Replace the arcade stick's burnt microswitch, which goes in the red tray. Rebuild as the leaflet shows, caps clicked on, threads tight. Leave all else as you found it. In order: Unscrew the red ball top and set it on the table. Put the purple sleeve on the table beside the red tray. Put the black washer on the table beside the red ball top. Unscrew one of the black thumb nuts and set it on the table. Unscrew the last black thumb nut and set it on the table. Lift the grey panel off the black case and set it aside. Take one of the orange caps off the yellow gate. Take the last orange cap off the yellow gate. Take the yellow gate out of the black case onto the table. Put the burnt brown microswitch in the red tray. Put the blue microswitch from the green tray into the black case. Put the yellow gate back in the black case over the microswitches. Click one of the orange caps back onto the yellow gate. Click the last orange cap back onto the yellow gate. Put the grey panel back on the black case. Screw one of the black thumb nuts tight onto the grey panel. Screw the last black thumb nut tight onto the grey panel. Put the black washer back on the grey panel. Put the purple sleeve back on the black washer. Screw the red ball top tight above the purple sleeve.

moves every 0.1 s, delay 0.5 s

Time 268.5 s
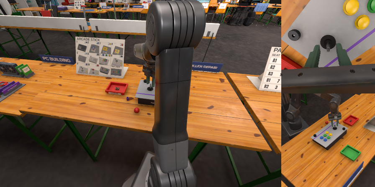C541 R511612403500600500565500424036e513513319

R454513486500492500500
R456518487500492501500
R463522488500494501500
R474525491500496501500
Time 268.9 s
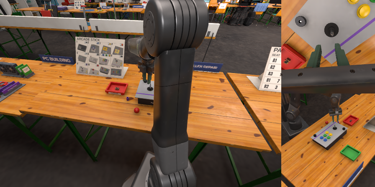C541 R500608400500600500570500428030e509512315

R484526494500497501500
R492525497
R498518499
R500508499
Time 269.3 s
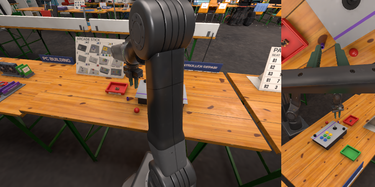C541 R480615394500600500577500437030e503513316

hold
hold
hold
R500508500
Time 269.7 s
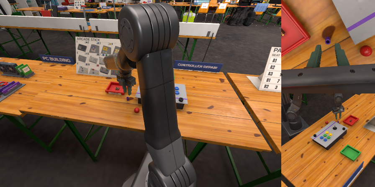C541 R474626392500600500579500439030e498515319

R500516499
R500517499
R501514499
R501512499
R501509499
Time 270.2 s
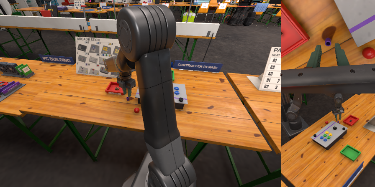C541 R474627392500600500579500439030e498516320

R501505499
hold
hold
R500499499500500500479
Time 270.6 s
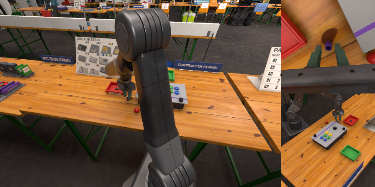C541 R474635392500600500579500439030e496518324

hold
hold
hold
hold
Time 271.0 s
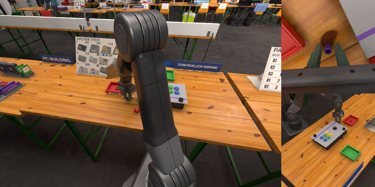C541 R474637392500600500579500439030e496518324

hold
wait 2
R501487500500500500504
R501474500
R504462500
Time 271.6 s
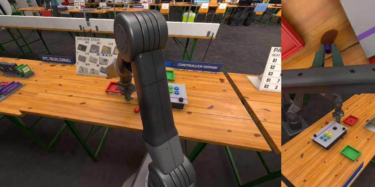C541 R474637392500600500579500439014e495518324

R508456501
R518456504
R530461507
R539469511
R544476512
